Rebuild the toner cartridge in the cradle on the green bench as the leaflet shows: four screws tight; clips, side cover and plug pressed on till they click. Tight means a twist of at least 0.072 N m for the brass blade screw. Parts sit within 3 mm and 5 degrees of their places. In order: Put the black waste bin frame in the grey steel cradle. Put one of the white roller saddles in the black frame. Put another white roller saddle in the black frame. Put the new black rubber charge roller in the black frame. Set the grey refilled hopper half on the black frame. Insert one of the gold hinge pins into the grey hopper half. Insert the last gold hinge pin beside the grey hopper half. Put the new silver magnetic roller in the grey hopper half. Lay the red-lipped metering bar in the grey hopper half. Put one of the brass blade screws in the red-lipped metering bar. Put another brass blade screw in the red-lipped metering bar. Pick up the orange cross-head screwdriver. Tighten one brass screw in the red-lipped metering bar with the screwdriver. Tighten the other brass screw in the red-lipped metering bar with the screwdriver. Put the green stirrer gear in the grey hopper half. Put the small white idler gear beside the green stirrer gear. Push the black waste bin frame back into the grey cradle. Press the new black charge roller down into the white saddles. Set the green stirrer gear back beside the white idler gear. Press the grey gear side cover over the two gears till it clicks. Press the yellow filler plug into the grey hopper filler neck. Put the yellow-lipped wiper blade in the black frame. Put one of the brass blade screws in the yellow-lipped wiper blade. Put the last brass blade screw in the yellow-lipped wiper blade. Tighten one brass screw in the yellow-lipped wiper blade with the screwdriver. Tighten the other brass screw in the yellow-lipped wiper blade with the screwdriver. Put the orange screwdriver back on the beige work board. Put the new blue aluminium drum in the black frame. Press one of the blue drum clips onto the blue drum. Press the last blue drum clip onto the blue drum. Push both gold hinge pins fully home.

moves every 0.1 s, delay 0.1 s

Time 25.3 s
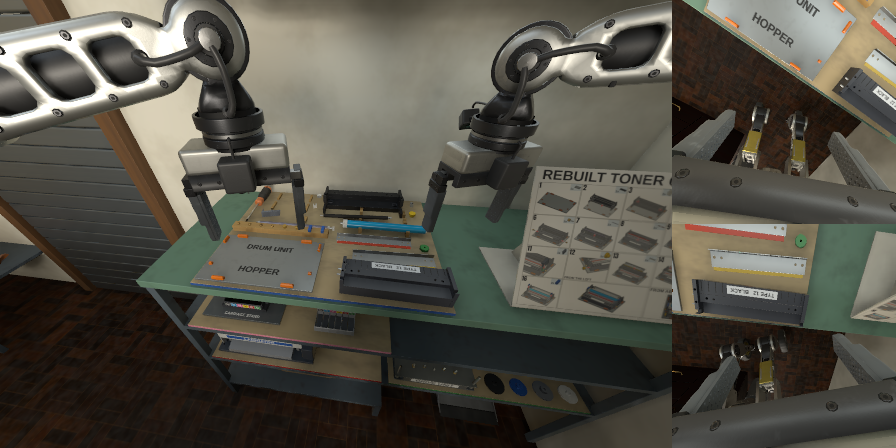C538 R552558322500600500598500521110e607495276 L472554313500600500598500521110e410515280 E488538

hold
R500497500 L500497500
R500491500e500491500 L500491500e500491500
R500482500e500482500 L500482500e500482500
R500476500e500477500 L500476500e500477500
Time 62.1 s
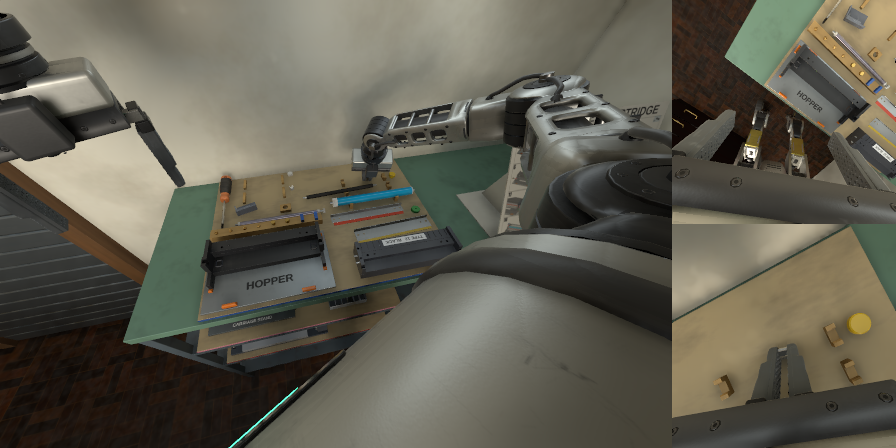C552 R526621394501592538600500498009e576540331 L438549295500600500579500561110e396510239 E462551

R500501500499500500508
hold
hold
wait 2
R500490500
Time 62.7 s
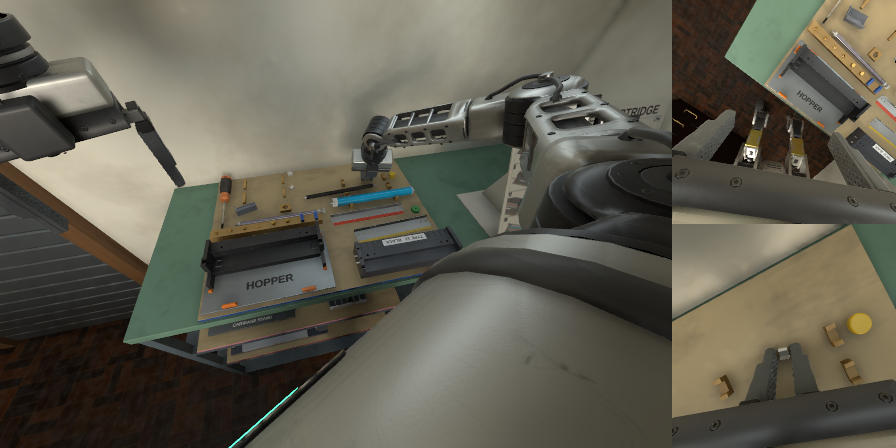C552 R526622394501593537600500498017e575540331 L438549295500600500579500561110e396510239 E462551

R500481500500502500500
R500481500498511503500
R500486500495521507500
R500493500493529510500
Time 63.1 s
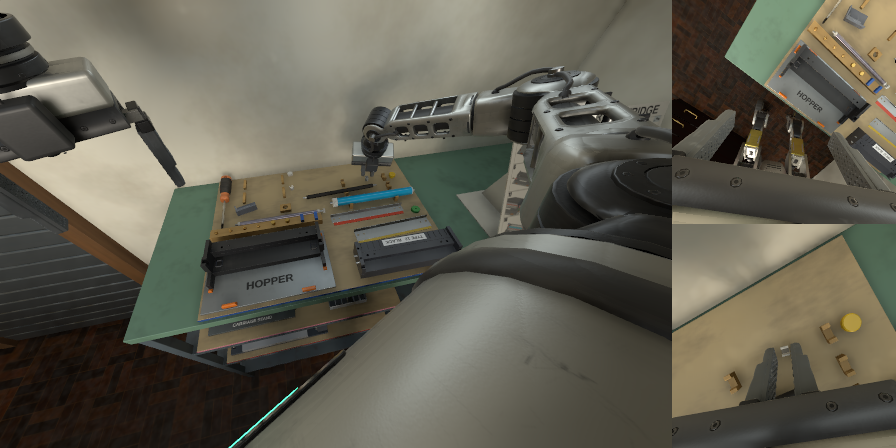C552 R526615394502594535599503487017e576538331 L438549295500600500579500561110e396510239 E462551

R500498500492533510500
R500500500492535509500
R500499500492535508500
R500499500492535507500
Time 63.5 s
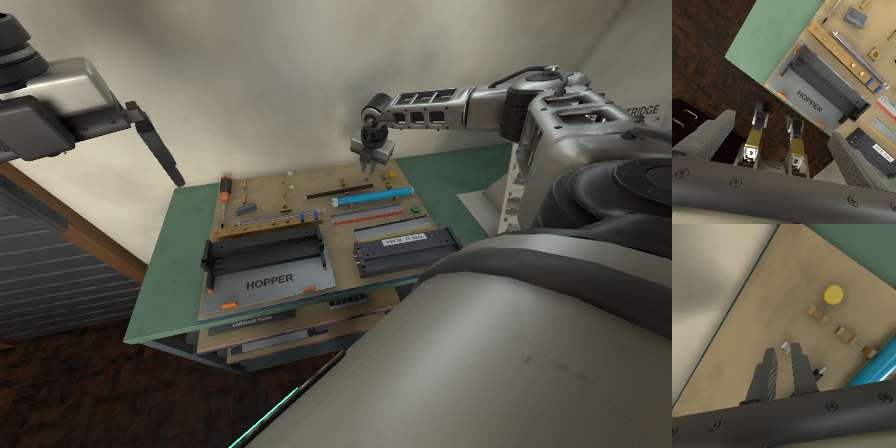C552 R526614394502597523580512441017e573539333 L438549295500600500579500561110e396510239 E462551

R499499500492536507500
R500500500492536506500
R500499500492535505500e489499504
R500499500493532503500
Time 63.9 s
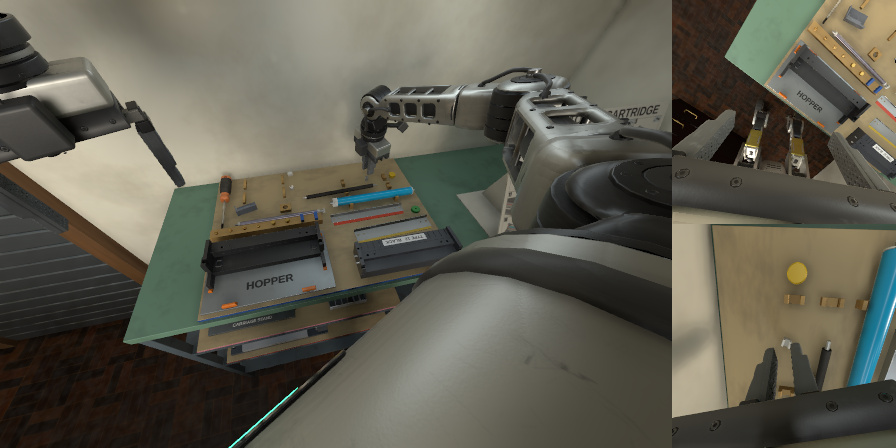C552 R526614394502600510537508408017e568539335 L438549295500600500579500561110e396509239 E462551

R499499500494528502509
R500500500495521502500
R500500500497514501500
R500500500499507500500
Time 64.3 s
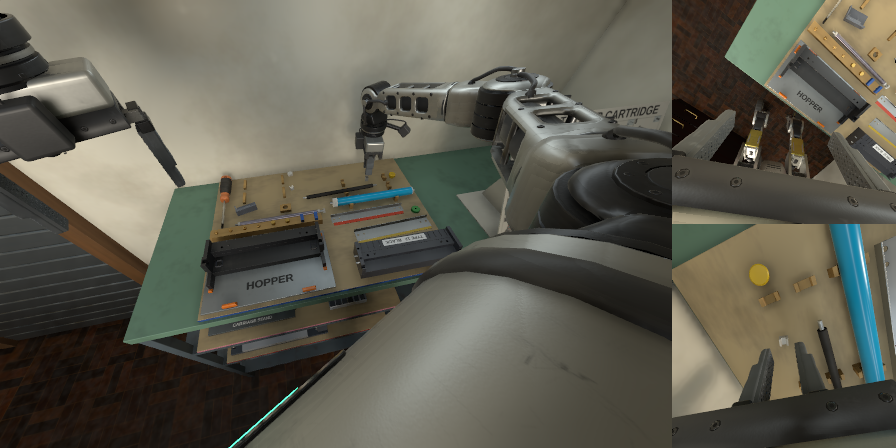C552 R526613394500600501501501400026e565540336 L438549295500600500579500561110e396510238 E462551

hold
hold
hold
hold
R501510500500500500494
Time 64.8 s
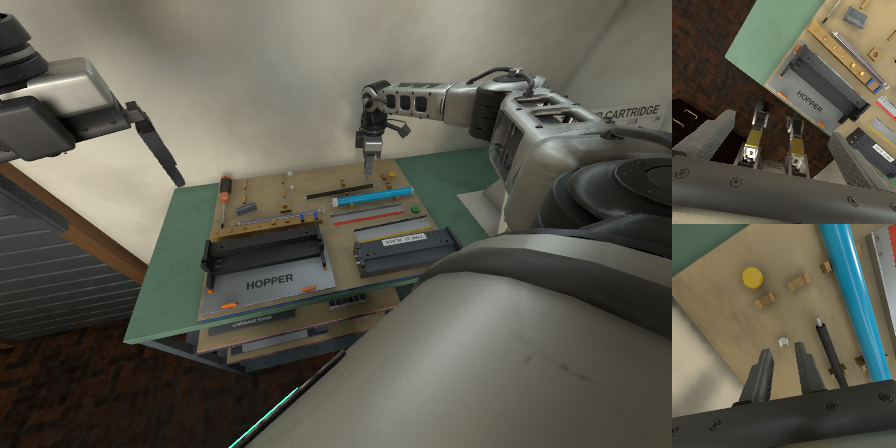C552 R525613394500600500497500400026e565540336 L438549295500600500579500561110e396510239 E462551

R501519500500501500500
R501521500
R501516501
R500509500
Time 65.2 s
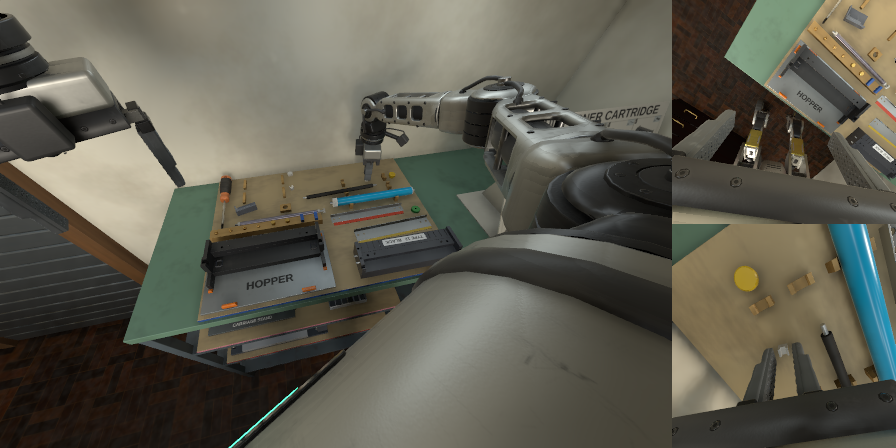C552 R526621394500600500496500400020e563543336 L438549295500600500579500561110e396510238 E462551

hold
hold
hold
R500500501500500500480
hold
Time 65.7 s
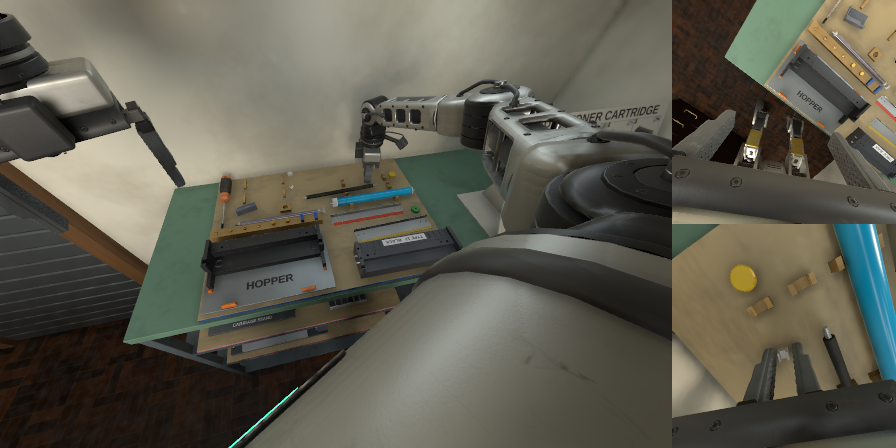C552 R526622393500600500496500400019e562544336 L438549295500600500579500561110e396510239 E462551

hold
hold
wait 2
R499490497
R496480493500499500500
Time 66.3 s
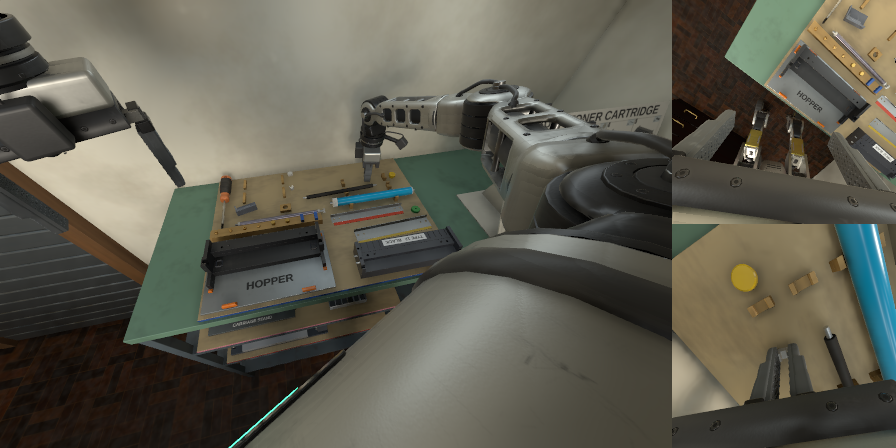C552 R526620393500600500496500400011e563543336 L438549295500600500579500561110e396510238 E462551

R490470482500497500500
R483465470500496500500
R477468459499495500500
R473475451499495500500
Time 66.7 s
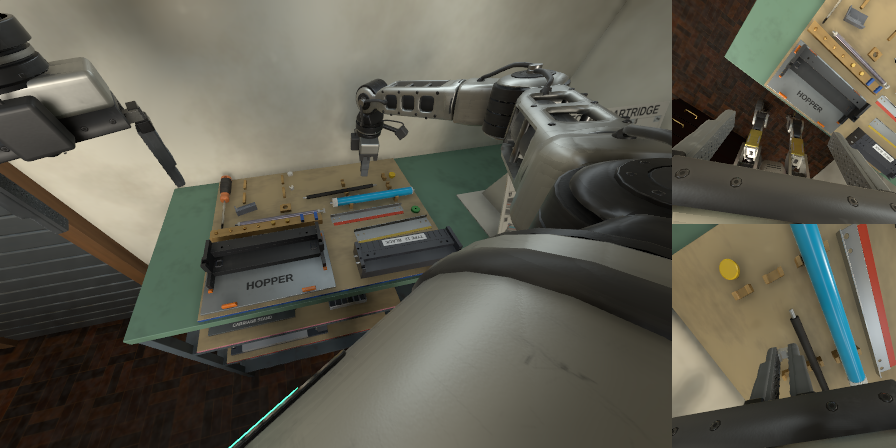C552 R519607382500600501502501400011e571537334 L438549295500600500579500561110e396510239 E462551

R470486447499494500500
R469495445499494500500
R468500444499494500500e496499502
R468501443499495500500e491500504
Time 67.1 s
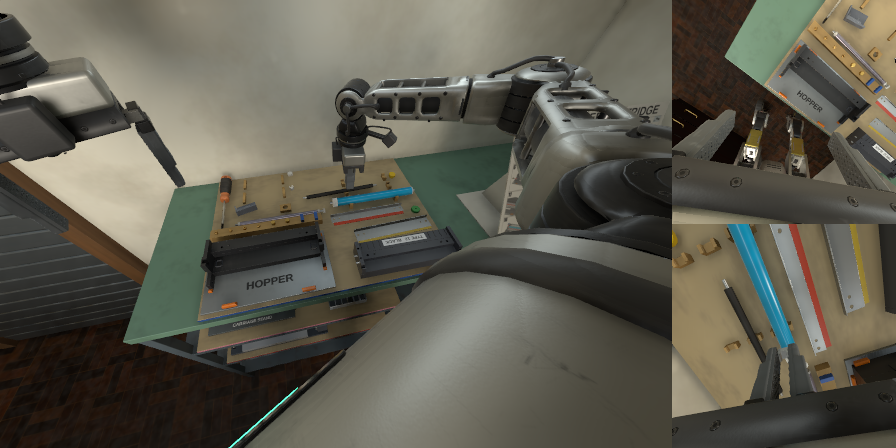C552 R506603359500600501510501401011e573536333 L438549295500600500579500561110e396510239 E462551

R468500444499495500500e485502506
R469500444499494500500e480504507
R469499445500494500500e475505508
R471500448500495500500e470506508
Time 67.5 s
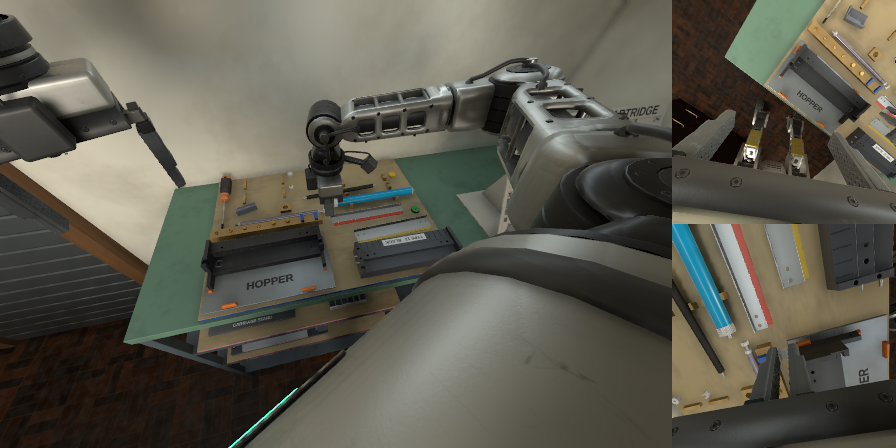C552 R493603335500600501518501402011e564538336 L438549295500600500579500561110e396510239 E462551

R480510463499496500500e474508505
R488520480
R495524492
R499520497
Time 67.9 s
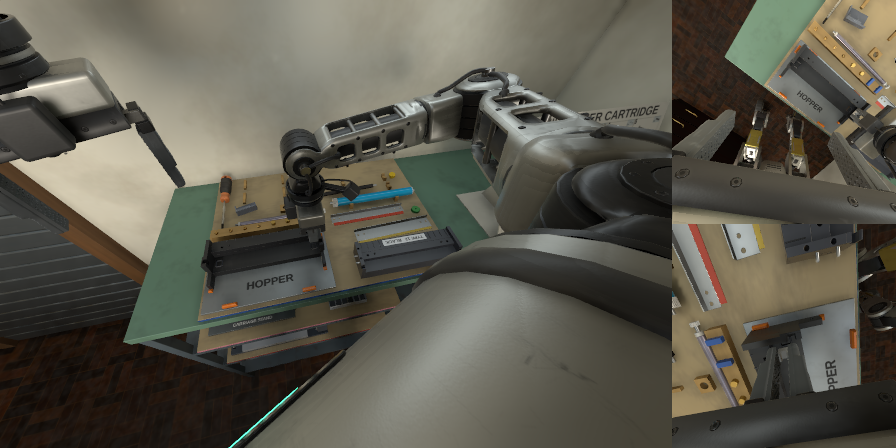C552 R486610324500600500522500402011e556542337 L438549295500600500579500561110e396510238 E462551

R500511500
R500504501
hold
hold
R500500500
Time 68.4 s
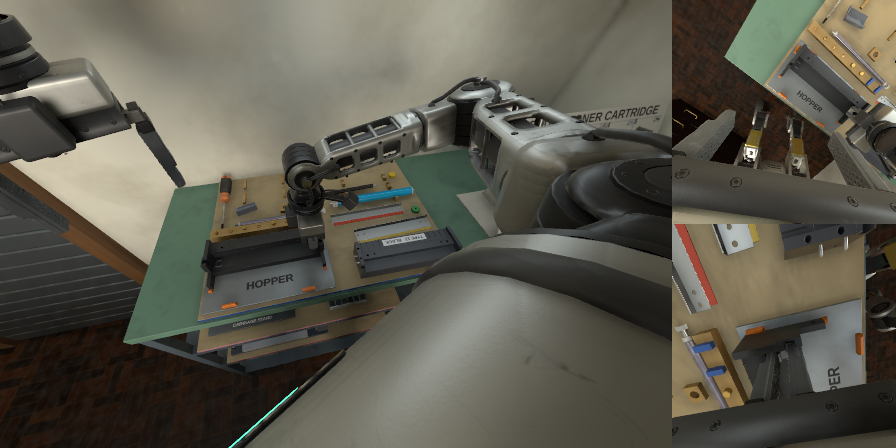C552 R486613324500600500522500402011e556543337 L438549295500600500579500561110e396510239 E462551

R500502500
R500503501
R500505501
R500506500
R500506500
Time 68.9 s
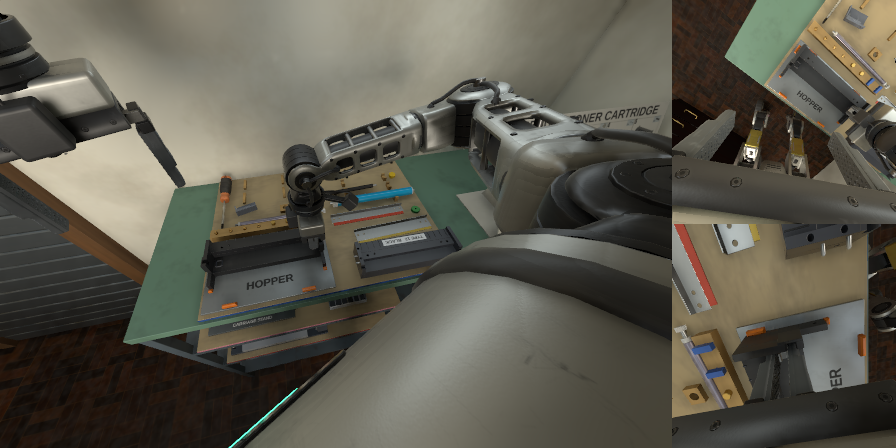C552 R486614324500600500522500402011e556544337 L438549295500600500579500561110e396510239 E462551

R500505500
hold
hold
R500500500501500500510
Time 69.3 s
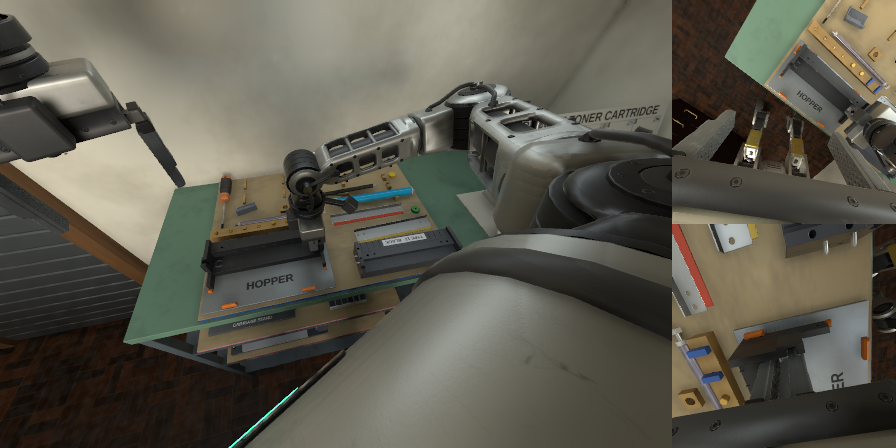C552 R487616324500600500522500402011e556544337 L438549295500600500579500561110e396510239 E462551

R500500500500500500506
hold
R500500500500500500500
hold
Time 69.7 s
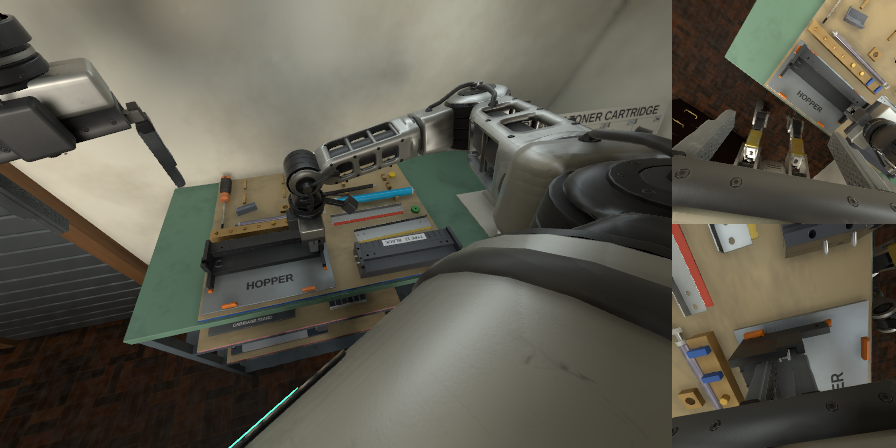C552 R487616324500600500522500402017e556544337 L438549295500600500579500561110e396510239 E462551

hold
R500490500
R499480502500501500500
R495473512502507502500
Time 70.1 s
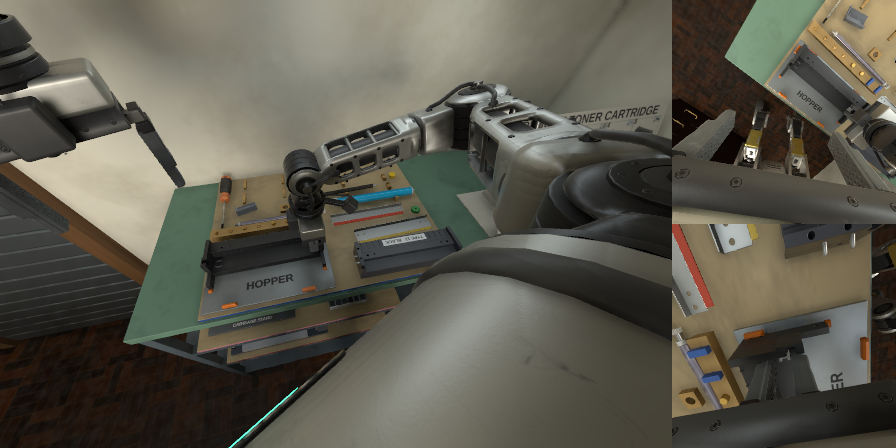C552 R486613324500600500522500402017e556543337 L438549295500600500579500561110e396510238 E462551

R490472525505515504509
R485477542508524508500
R480484555509531511500
R478492561509534513500e497498501
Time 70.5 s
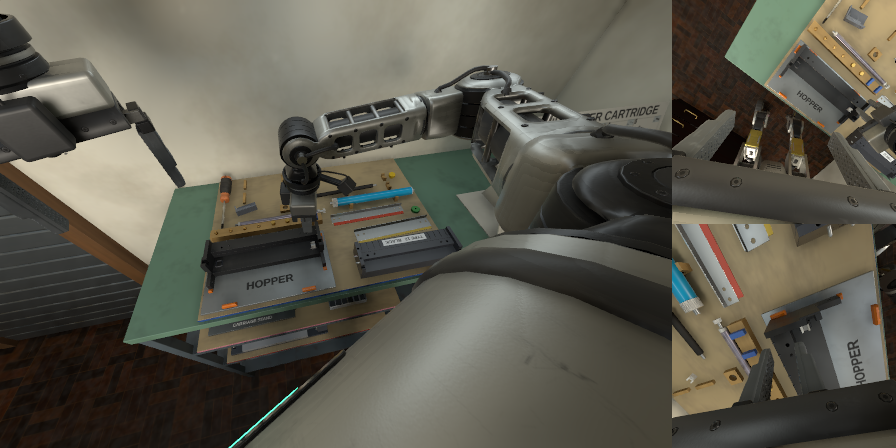C552 R482603337493599510495509401026e557539338 L438549295500600500579500561110e396510239 E462551

R477498561508534515500e493502501
R477505561508534517500e490506501
R478512559507533518500
R481519551506530517500
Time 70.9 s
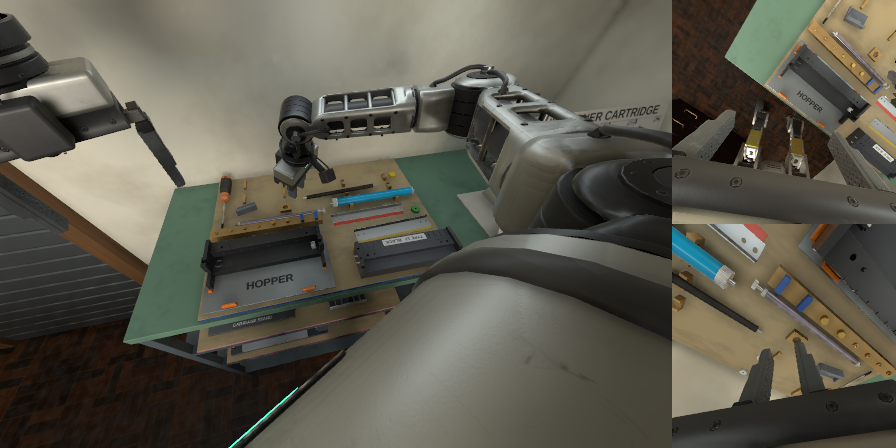C552 R472602363480594527445512418026e553541338 L438549295500600500579500561110e396509239 E462551

R484522543505526516500
R489520530503520513500
R493514519502513509500
R496508509502506504500
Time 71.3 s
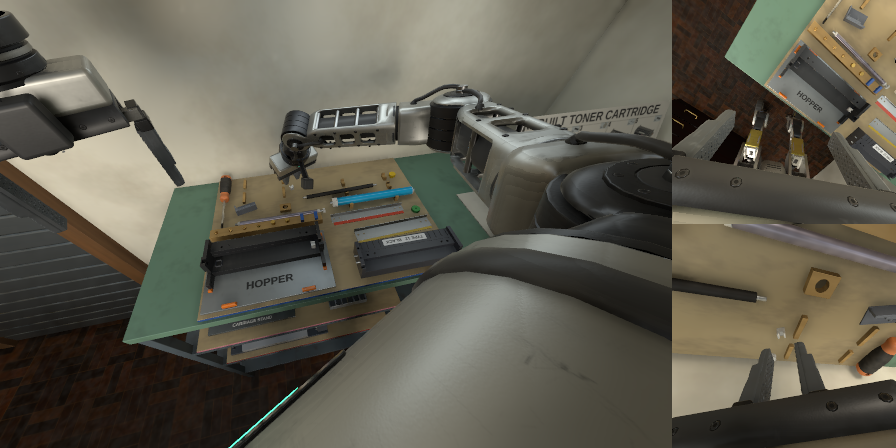C552 R466610380473588540418501442026e548548337 L438549295500600500579500561110e396509238 E462551

hold
hold
hold
R499510501500498500494
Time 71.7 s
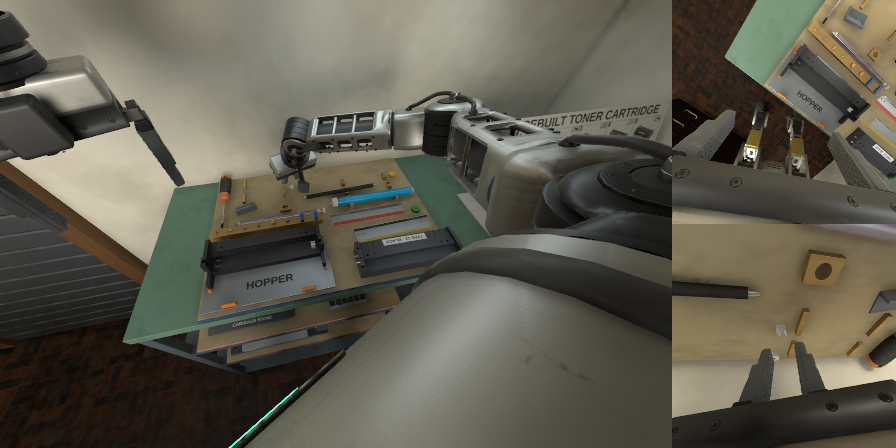C552 R465612381473587542417501445026e548548337 L438549295500600500579500561110e396509239 E462551

R498519503
R498522503500498500500
R498517503
R499510502
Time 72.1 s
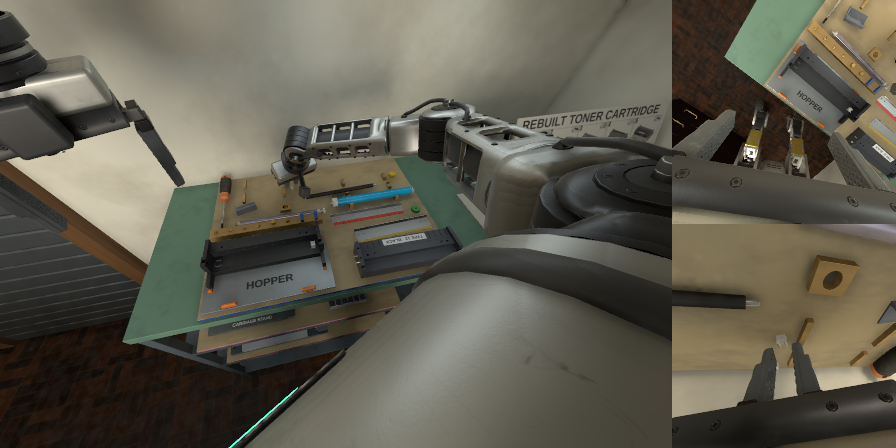C552 R465619382472587541418501443020e546552336 L438549295500600500579500561110e396509238 E462551

hold
hold
R500500499500500500480
hold
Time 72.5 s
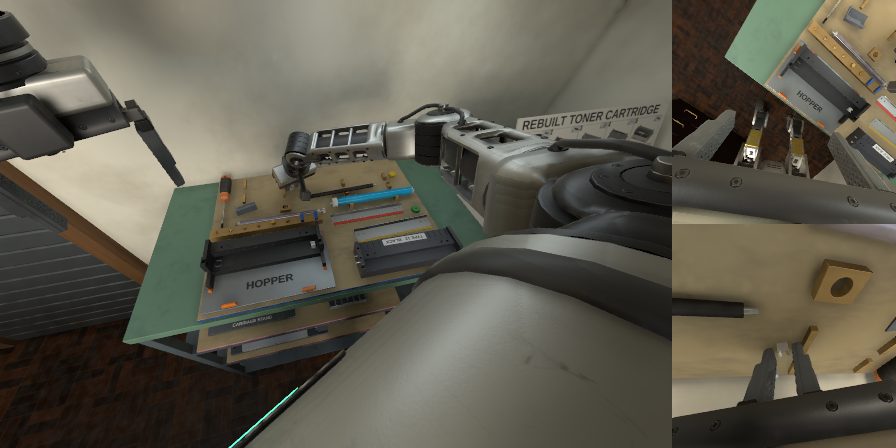C552 R464620383472586541418501443020e545552336 L438549295500600500579500561110e396509239 E462551

hold
hold
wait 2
R499491498499499500500
R497481495499497500500
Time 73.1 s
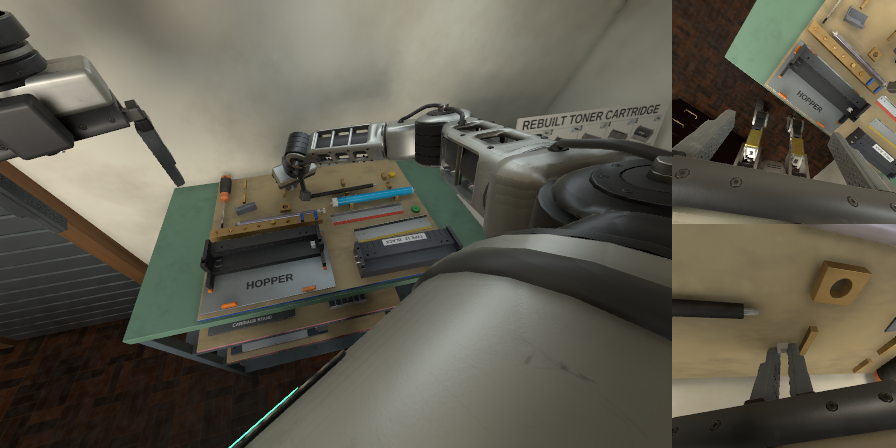C552 R465620382472587541418501443011e545551336 L438549295500600500579500561110e396509238 E462551

R492472484499490499500
R486468471498483497500
R481469460498477497500
R477474453498474498500e498486503
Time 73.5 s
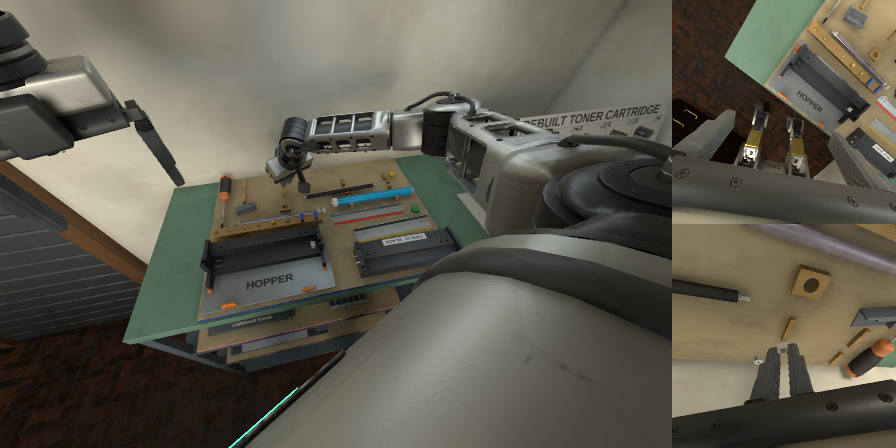C552 R460608374467588534430501429011e547546338 L438549295500600500579500561110e396509238 E462551

R475484448498474499500
R474492445498474499500
R473499443499474500500
R473499443499474501500
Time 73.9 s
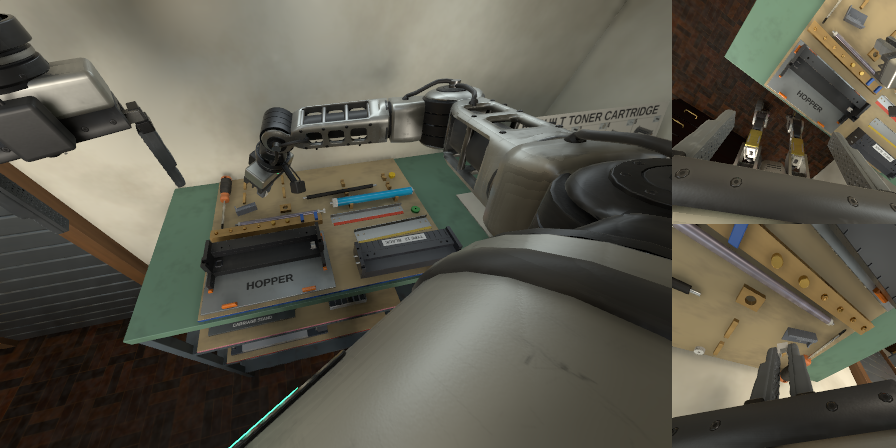C552 R450602351458589517462500407011e543545338 L438549295500600500579500561110e396510239 E462551

R474500443499474501500
R474500443499475501500
R474500444500475502500e475503497
R476502447500477504500e476503496
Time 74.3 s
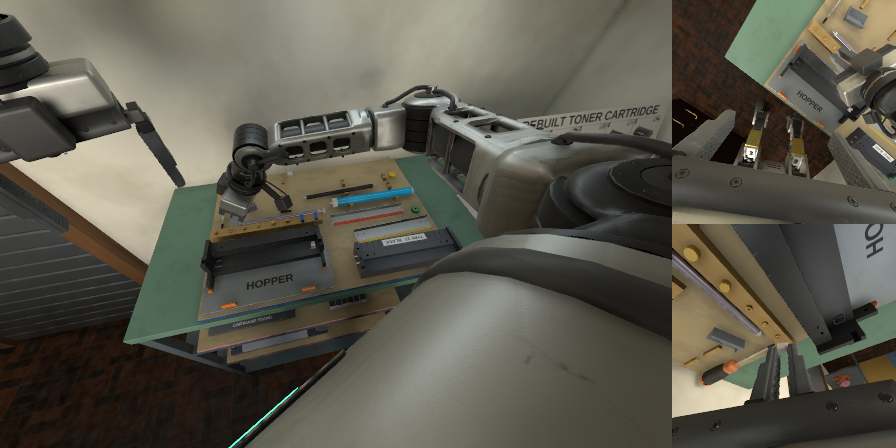C552 R438602326454589500499499400011e533547337 L438549295500600500579500561110e396510238 E462551

R482510461500483504500
R490519476500490502500
R496521490500495501500
R499518497
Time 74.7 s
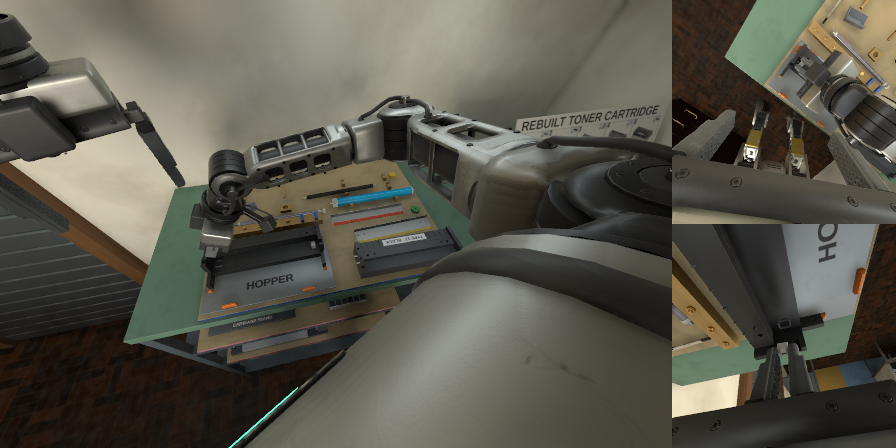C552 R432608312451587490521500402011e528551335 L438549295500600500579500561110e396510239 E462551

R500511500
hold
R500500501
hold
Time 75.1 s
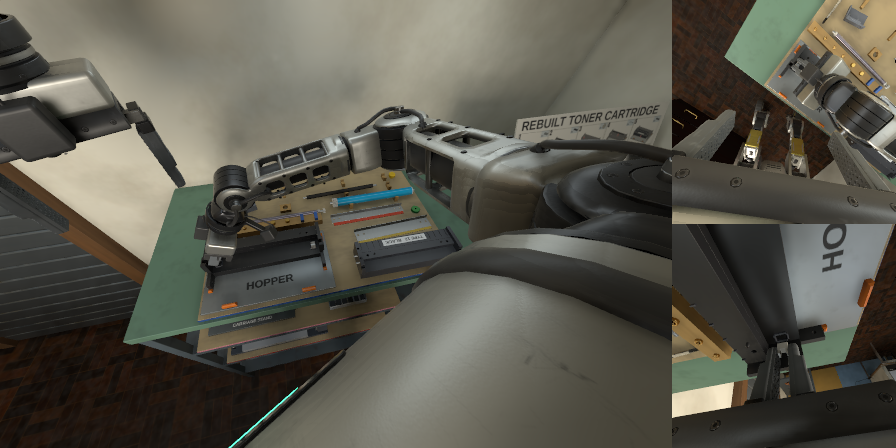C552 R432611312451587489522500402011e528552334 L438549295500600500579500561110e396510239 E462551

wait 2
R500501500
R501503500
R501504500
R500505500
R500506500
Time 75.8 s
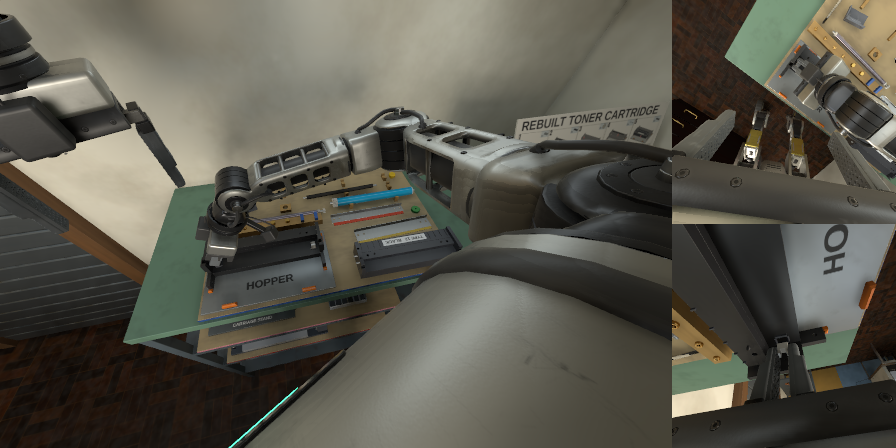C552 R432613312451587489522500402011e528553334 L438549295500600500579500561110e396510239 E462551

R500506500
R500504500
hold
hold
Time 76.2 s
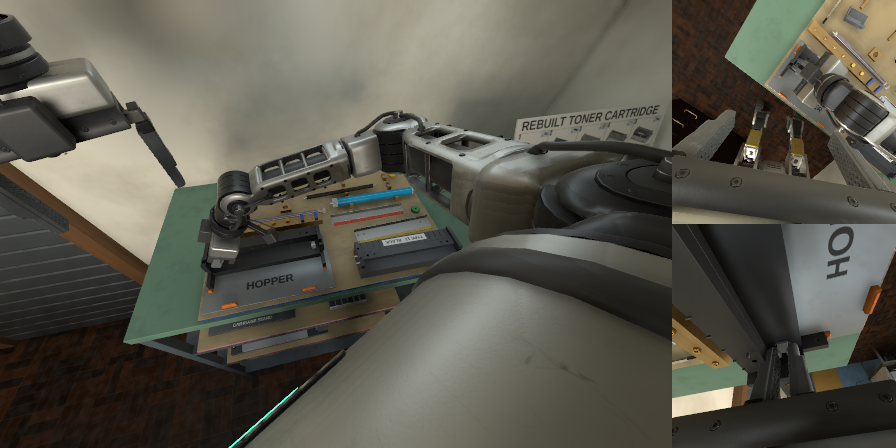C552 R432615312451587489522500402011e528554334 L438549295500600500579500561110e396510238 E462551

hold
R500500500500500500510
R500500500500500500506
hold
hold
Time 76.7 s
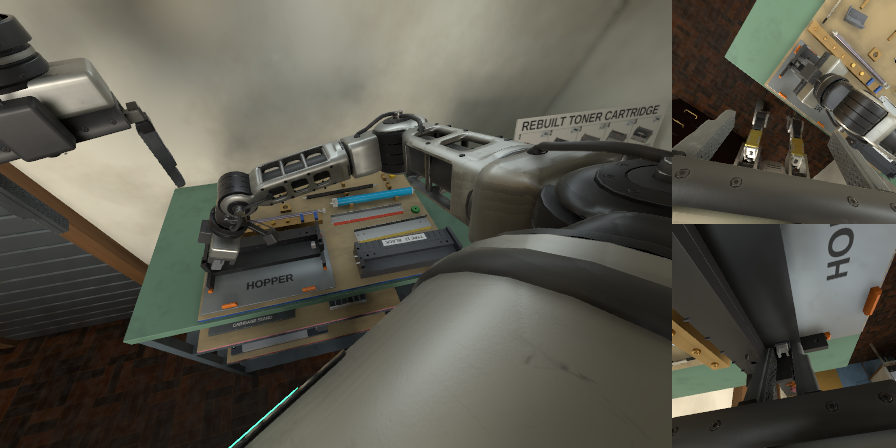C552 R432615312451587489522500402017e528554334 L438549295500600500579500561110e396510239 E462551

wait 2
R505491501
R511481503
R519476510500500498500
R526480518500500496500
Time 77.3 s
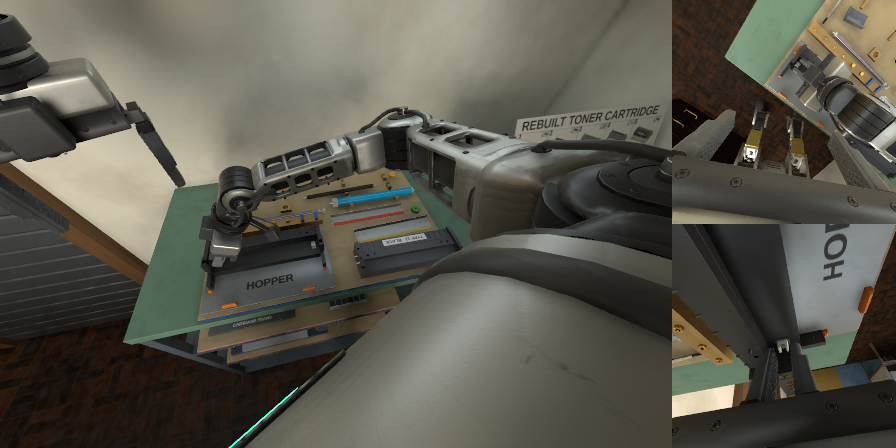C552 R435610313451587489522500402017e532550336 L438549295500600500579500561110e396510239 E462551

R533491532501501492500
R540502545502501487503
R543505552503500485500
R545503552503500486500
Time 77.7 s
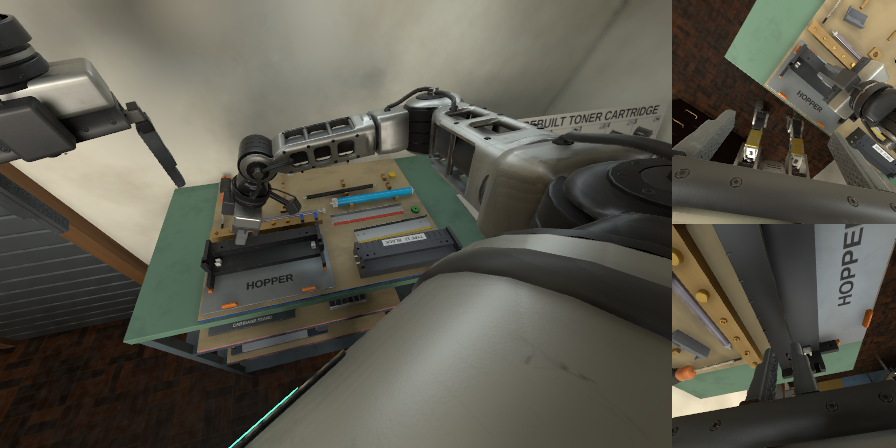C552 R450607328464593492521500402020e542545338 L438549295500600500579500561110e396510238 E462551

R545501551503501486500
R546502551503501486500e513487502
R545503551503501486500
R545503551503501486500
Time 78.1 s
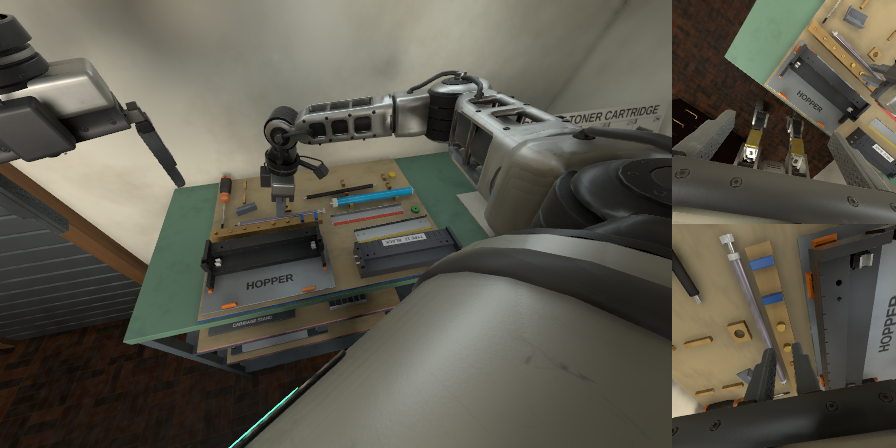C552 R469607350483599496520500402020e549539339 L438549295500600500579500561110e396509238 E462551

R543505547503501486500
R539507543503500487500
R528507533502500490500
R518505522502500494500
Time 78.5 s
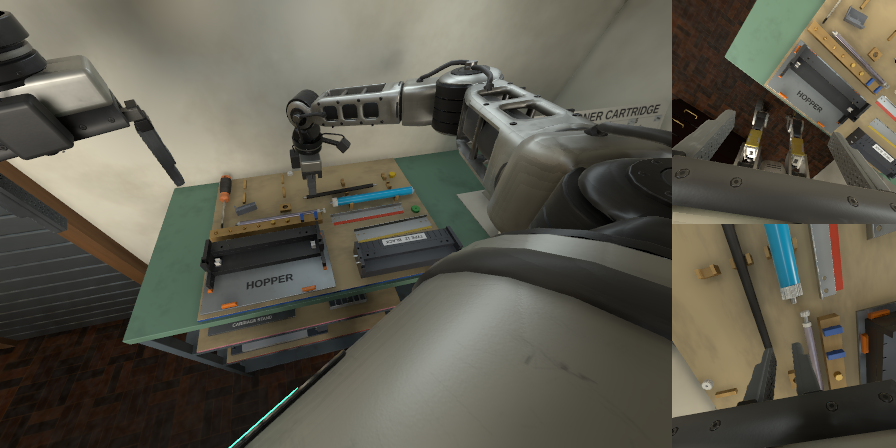C552 R487610370502600500519499402020e549539339 L438549295500600500579500561110e396509238 E462551

R509503510501500497500
R503501503
hold
hold
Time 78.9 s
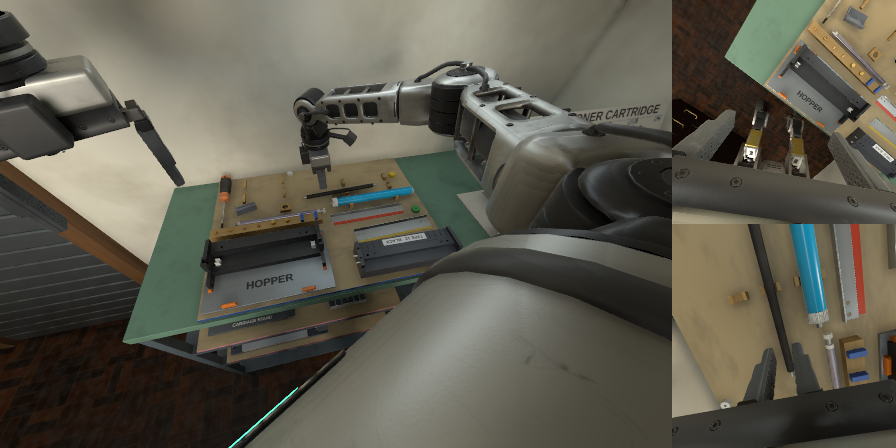C552 R490611374506600501519499402020e548539339 L438549295500600500579500561110e396509239 E462551

hold
R504506501
R508513502
R512519503
R512520503
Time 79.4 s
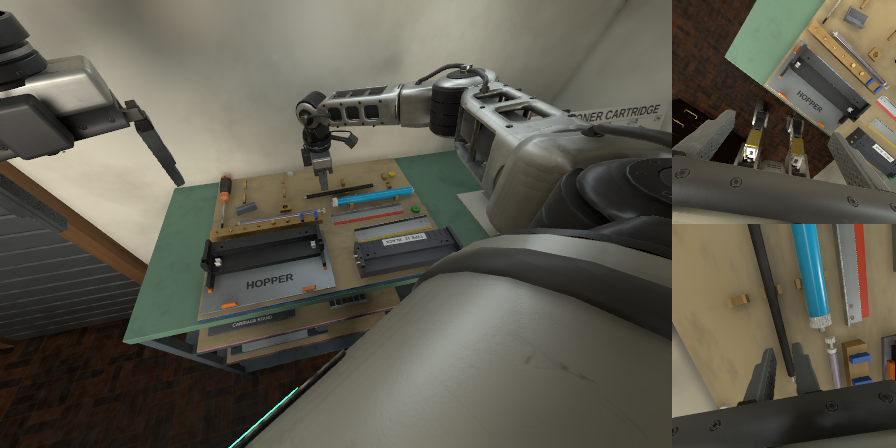C552 R492614374506600501519500402020e550541339 L438549295500600500579500561110e396509239 E462551

R510518502
R506513500501500500500
R502507500
hold
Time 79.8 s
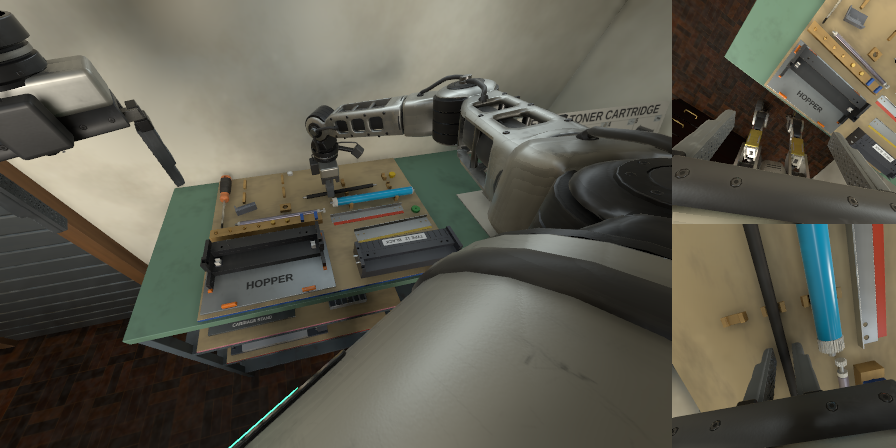C552 R496621375506600501519500402020e551543338 L438549295500600500579500561110e396509238 E462551

hold
R500500500500500500480
hold
hold
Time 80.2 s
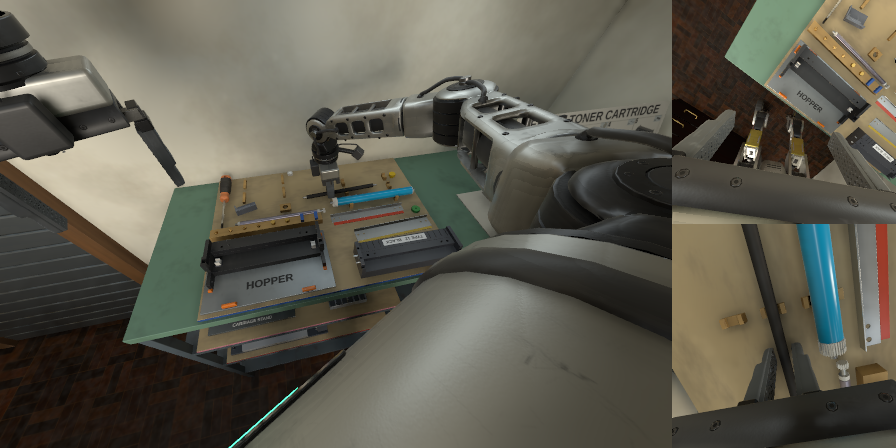C552 R496621375506600502519500402011e551543338 L438549295500600500579500561110e396509238 E462551

hold
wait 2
R499490499
R497478496
R489466486
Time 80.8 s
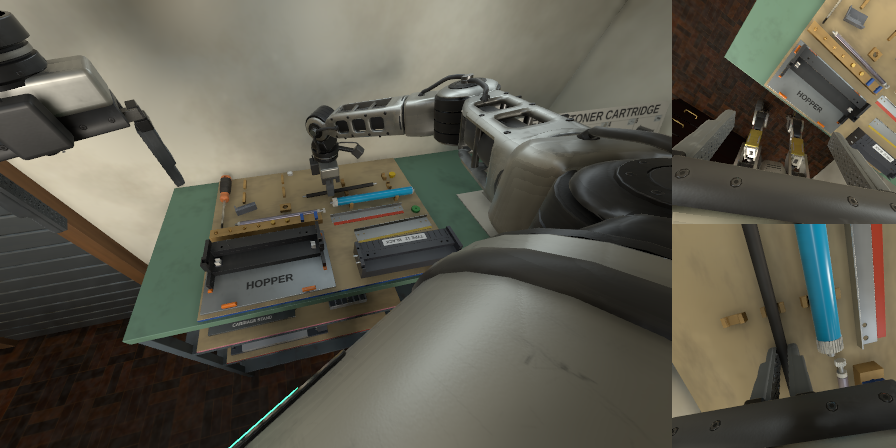C552 R495617374506600502519501402011e552541338 L438549295500600500579500561110e396509238 E462551

R481461474499500501500
R473462464
R467469457499499501500e491485502
R463481452499499502500
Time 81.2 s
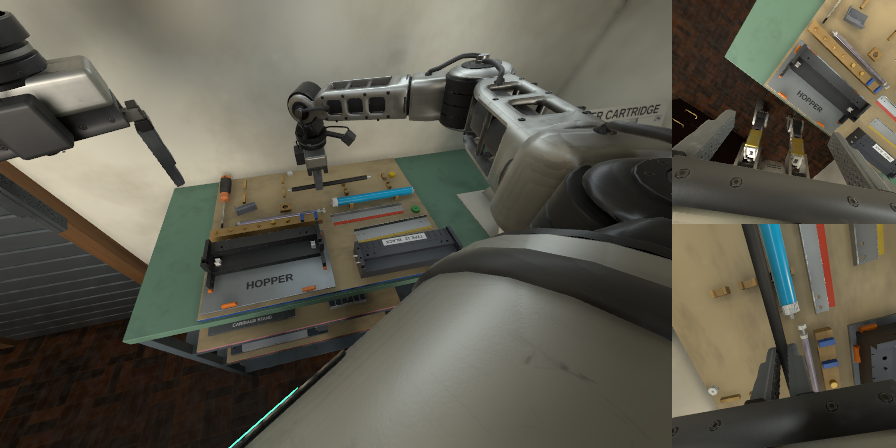C552 R485602360504600501520500402011e551535339 L438549295500600500579500561110e396509239 E462551

R462492449
R461499448499499501500
R461501448500499501500
R461503449500500502500
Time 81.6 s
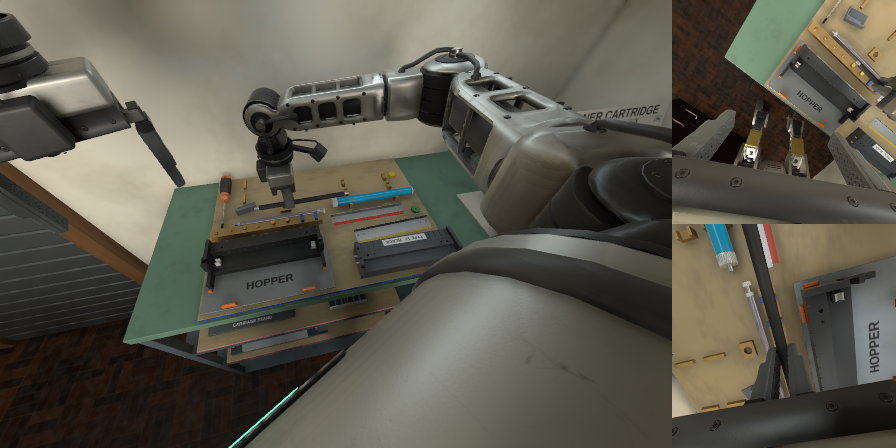C552 R468600338503600501521500402011e538536339 L438549295500600500579500561110e396510238 E462551

R462507450499500502500
R466514454499499502500
R471521462
R483523477
